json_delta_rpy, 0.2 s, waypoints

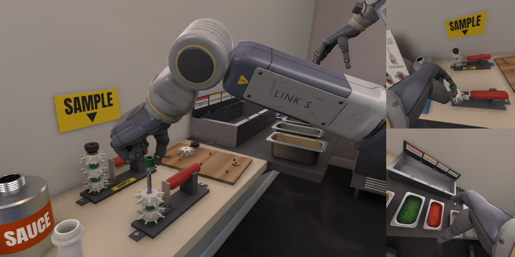R 485 -94 1098, 0 0 -100, 100 0 0, 96, tips 15 -12 123, 21 106 124, 4 106 125, -13 107 122, -28 104 102. L 435 680 945, 24 -29 -93, -77 -64 0, 7, tips 16 -31 124, 16 -60 125, 7 -45 62, -10 -43 56, -22 -42 51. Base. Camera 60 867 1133, 75 -58 -30, -61 -79 2

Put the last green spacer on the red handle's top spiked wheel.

{"right": {"rotation": {"roll": 0.0, "pitch": -0.1, "yaw": 0.0}, "thumb": {"thumb_x": -0.1, "thumb_y": 0.0, "thumb_z": 0.0}}, "left": {"position": {"x": 0.2, "y": 0.2, "z": -0.6}, "rotation": {"roll": 0.5, "pitch": 0.1, "yaw": 0.0}, "grip": 0.00, "thumb": {"thumb_x": 1.4, "thumb_y": -12.1, "thumb_z": -3.2}, "index": {"index_x": 1.6, "index_y": 11.0, "index_z": -3.6}, "middle": {"middle_x": 0.0, "middle_y": 0.5, "middle_z": 0.2}, "ring": {"ring_x": -0.1, "ring_y": 0.6, "ring_z": 0.2}, "little": {"little_x": 0.6, "little_y": 0.7, "little_z": 0.1}}, "base": {"forward": -0.1, "left": 0.2, "turn_left": 0.0}}
